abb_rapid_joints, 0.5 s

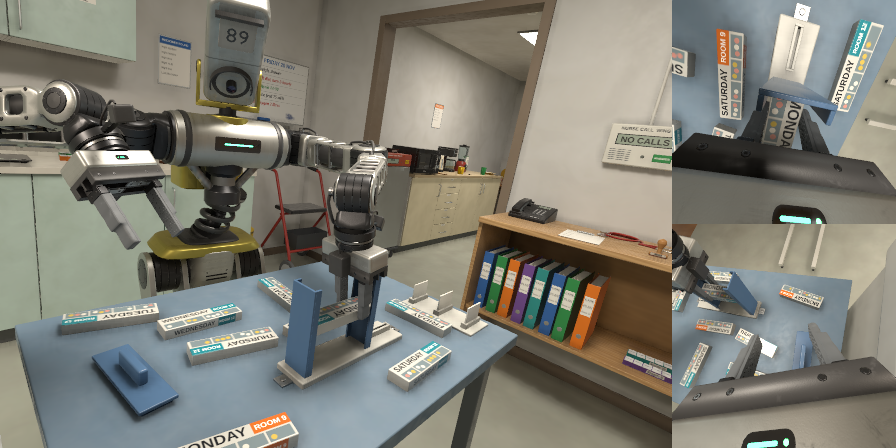R joints 65 88 -54 129 -94 56 16, 431 -279 1068, 61 33 -72, 47 -88 0, 66. L joints 90 1 -97 54 -90 92 147, 534 25 936, -1 17 -99, 100 7 0, 41. Torso joints 417. Base. Camera 954 -424 1232, -72 66 -24, 65 75 13
T_ROB_R: MoveAbsJ [64.7,88.3,-53.6,129.4,-94.4,56.4,15.7], vmax, fine, tool0;
T_ROB_R: g_MoveTo 65.5;
T_ROB_L: MoveAbsJ [90.2,0.8,-97.4,53.8,-90.5,92.3,147.1], vmax, fine, tool0;
T_ROB_L: g_MoveTo 40.9;
Set_torso [417.1];
Set_base [0.0,0.0,0.0];

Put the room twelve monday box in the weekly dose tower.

T_ROB_L: MoveAbsJ [83.9,-0.7,-100.2,50.3,-93.5,86.2,146.3], vmax, fine, tool0;
T_ROB_L: g_MoveTo 34.5;
